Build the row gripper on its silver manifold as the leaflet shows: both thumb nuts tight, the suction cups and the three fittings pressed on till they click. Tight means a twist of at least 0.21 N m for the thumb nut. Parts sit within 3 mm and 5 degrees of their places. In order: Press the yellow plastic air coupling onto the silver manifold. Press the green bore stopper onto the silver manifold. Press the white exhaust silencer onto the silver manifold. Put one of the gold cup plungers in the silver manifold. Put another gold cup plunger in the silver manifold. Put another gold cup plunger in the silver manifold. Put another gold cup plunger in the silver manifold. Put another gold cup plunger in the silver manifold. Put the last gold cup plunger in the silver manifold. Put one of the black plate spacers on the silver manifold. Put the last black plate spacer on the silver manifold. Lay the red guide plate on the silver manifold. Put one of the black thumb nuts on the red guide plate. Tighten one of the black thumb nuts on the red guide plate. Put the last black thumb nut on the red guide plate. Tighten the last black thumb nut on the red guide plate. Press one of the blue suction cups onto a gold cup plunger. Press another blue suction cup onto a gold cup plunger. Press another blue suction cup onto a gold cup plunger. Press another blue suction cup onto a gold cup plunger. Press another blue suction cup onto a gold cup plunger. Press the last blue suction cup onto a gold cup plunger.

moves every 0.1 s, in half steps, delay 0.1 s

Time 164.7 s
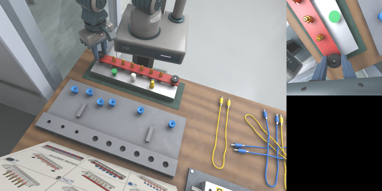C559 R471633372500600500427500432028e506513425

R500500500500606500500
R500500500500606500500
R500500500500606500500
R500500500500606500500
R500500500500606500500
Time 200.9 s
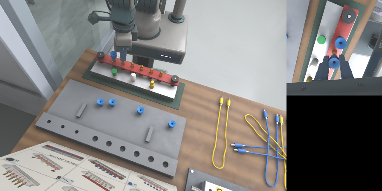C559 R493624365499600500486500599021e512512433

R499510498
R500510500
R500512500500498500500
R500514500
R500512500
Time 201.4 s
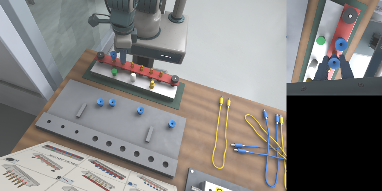C559 R493627365500600500485500599022e512512431

R500512500
R500514500
R500520500
R500520500
R500500500
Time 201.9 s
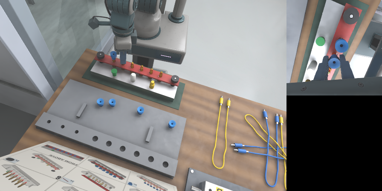C559 R493628365500600500485500599022e511512429

hold
hold
hold
hold
hold
R500500500500500500514
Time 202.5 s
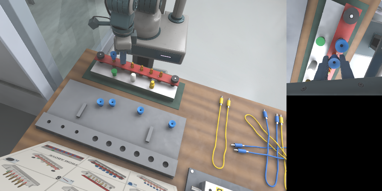C559 R493628365500600500485500599022e512512430

hold
hold
hold
R500494500
R500480500
R498464492
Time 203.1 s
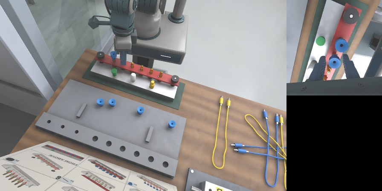C559 R493627365500600500485500599036e512512430

R491452475
R480458454
R469488433
R462518418
R461534412
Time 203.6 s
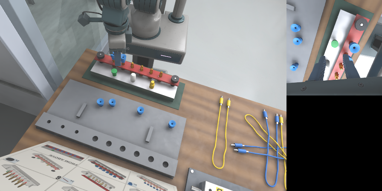C559 R488620354500600500485500599036e511512427

R465538414
R464540417498502501500
R466542420
R469546430
R477544447
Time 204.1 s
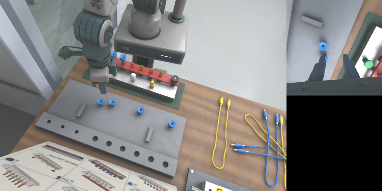C559 R479630332500600500486500599036e503519402

R487538468
R494526485
R500512496
R500504500
hold
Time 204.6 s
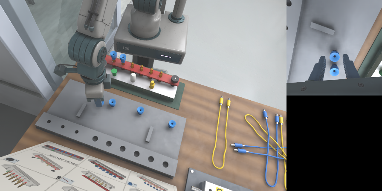C559 R476638325500600500486500599036e500525391

hold
R500514500
R501530502
R501536502
R501530502
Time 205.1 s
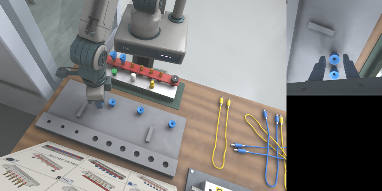C559 R476642326500600500486500599036e500526390

R500518500
hold
hold
R500500500500500500473
R500500500
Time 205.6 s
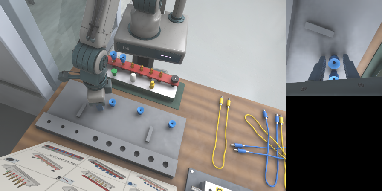C559 R476645326500600500486500599034e499527388

hold
hold
hold
hold
R500482500
R502462503500500500493
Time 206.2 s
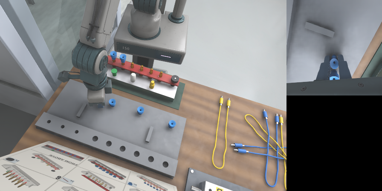C559 R476645326500600500486500599016e499527388

R511440515
R520430530
R535434549
R548446567502500499500
R554458575
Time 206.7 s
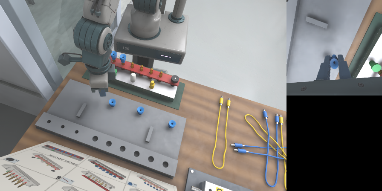C559 R481630332500600499486501599015e504520400

R554464579
R554466579
R556470578
R553484573
R547502566
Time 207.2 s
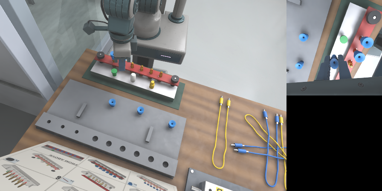C559 R495620352500600499486501599015e511513424

R529518543
R514526520
R505518504
hold
R500500500
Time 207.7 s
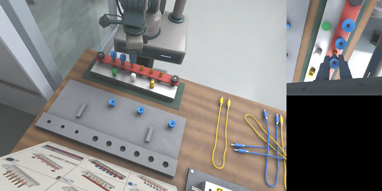C559 R502624362500600500486500599018e513512432

hold
hold
hold
R501502502
R501508502
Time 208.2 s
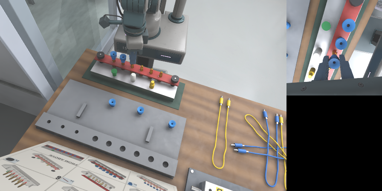C559 R502624362500600500486500599021e513512432

R500510500
R500510500
R500512500
R500512500
R500512500
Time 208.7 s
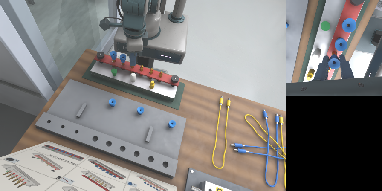C559 R502626362500600500486500599022e513512430

R500512500
R500512500
R500516500
R500520500
R499500498
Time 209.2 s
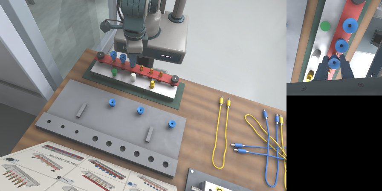C559 R502628362500600500486500599022e512512428

R500500500
hold
hold
hold
hold
R500500500500500500514
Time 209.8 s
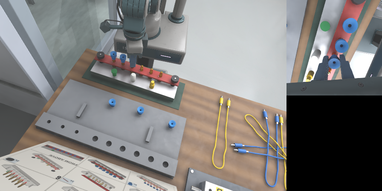C559 R502628362500600500486500599022e512512429

hold
hold
hold
hold
R500486500
R500468500
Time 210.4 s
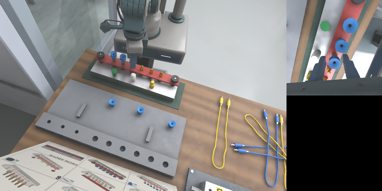C559 R502628362500600500486500599036e512512429

R492456482
R480456454498498501500
R469482426
R464516412
R461540407
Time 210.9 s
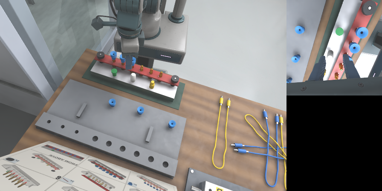C559 R498620351500600499485501599036e512513426

R461546407
R462548413
R467552422
R476550445
R487542468
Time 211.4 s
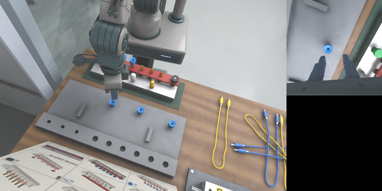C559 R488633329500600500485500599036e506520399

R495526487
hold
R500502500
hold
hold
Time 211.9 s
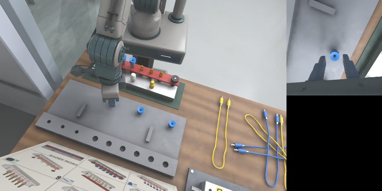C559 R487637326500600499485501599036e504523393

R501510502500502500500
R499526503502502499500
R498536501
R499534498
R501522502
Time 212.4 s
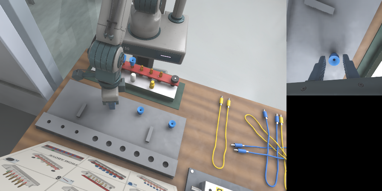C559 R487643326500600500486500599036e504525390

hold
R500502500
R500500500500500500473
hold
hold
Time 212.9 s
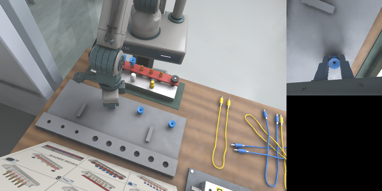C559 R487645326500600500486500599021e503526389

hold
hold
hold
R501480502
R503456505500500500493
R516432521
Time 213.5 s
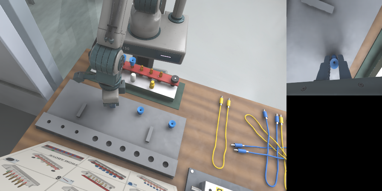C559 R487644326500600500486500599016e504525390

R530424540
R546430561
R555442577
R561454583
R563460586
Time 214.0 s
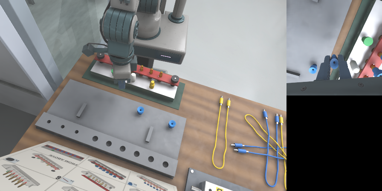C559 R496626338500600499486501599016e509516409

R562474584
R557490576
R539512552
R519526526
R507522508
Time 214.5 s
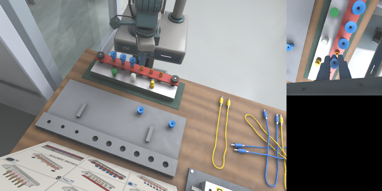C559 R511621358500600500486500599016e514512431

hold
hold
hold
hold
R499504498
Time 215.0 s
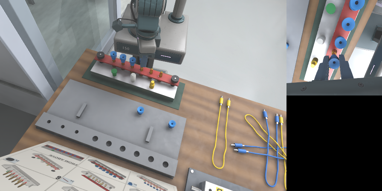C559 R512624359500600500486500599021e514512430

R499510498
R497512499
R498512501
R500512500
R500514500
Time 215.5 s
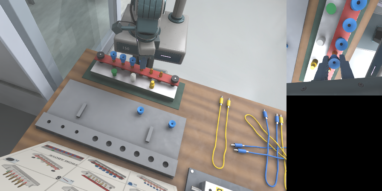C559 R511626359500600500486500599022e513512428

R499516498
R499512498
R499514498498500501500
R499518498
R499520498
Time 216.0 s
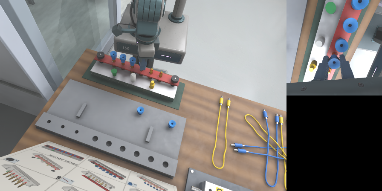C559 R511628359500600500486500599022e513512426

R499500498
hold
hold
hold
hold
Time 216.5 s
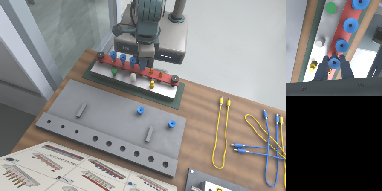C559 R511628359500600500486500599022e513513427

hold
R500500500500500500514
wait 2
R500500500
R500490500
R500472500
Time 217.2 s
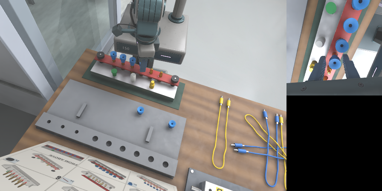C559 R511628359500600500486500599036e513513426

R500458484
R500454456
R501474426500498500500
R503508408
R503536400
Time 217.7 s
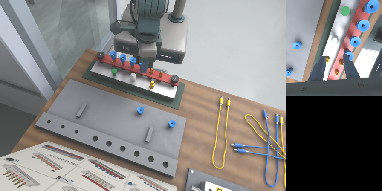C559 R512620348500600500485500599036e513513425

R503546397
R503548404
R503552416
R500550436
R501544461
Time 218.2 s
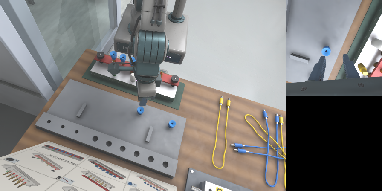C559 R513632323500600500485500599036e513521397

R500528484
R500514496
hold
hold
hold
R498514501500502500500
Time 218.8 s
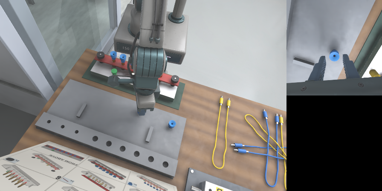C559 R513637320500600500485500599036e513525390

R498530501
R500536500500502500500
R500530500
R500518500
hold
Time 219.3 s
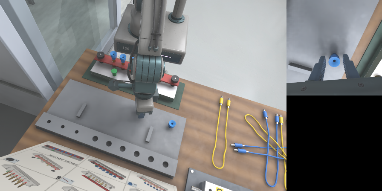C559 R512644320500600500487500599036e513527386

R500500500
R500500500500500500473
hold
hold
R500500500
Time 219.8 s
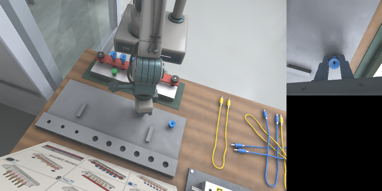C559 R512645320500600500487500599020e513527386

hold
hold
R500482500500500500493
R500462504
R504440519
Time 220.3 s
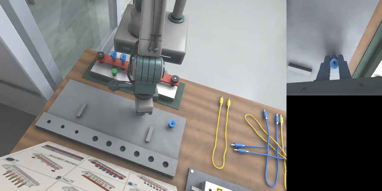C559 R512642320500600500487500599016e513527387

R508432539
R513438564
R519450581
R522462591
R522470596
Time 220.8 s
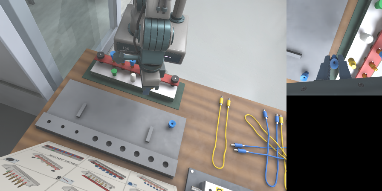C559 R516627335500600499487501599015e514518404

R520478592
R519484581
R513496559
R507506537
R503506517
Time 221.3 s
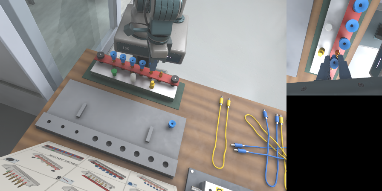C559 R520623355500600499487501599016e515513426

hold
R500500500
hold
hold
R500504500
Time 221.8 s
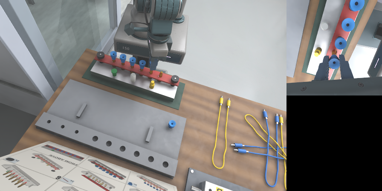C559 R521624356500600500487500599021e515512427

R500510500
R501512497
R501512497499498498500
R500512500
R500514500
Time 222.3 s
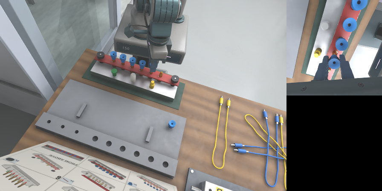C559 R521626356500600499486501599022e515513425

R500518500
R500514500
R500514500
R500518500
R501500497
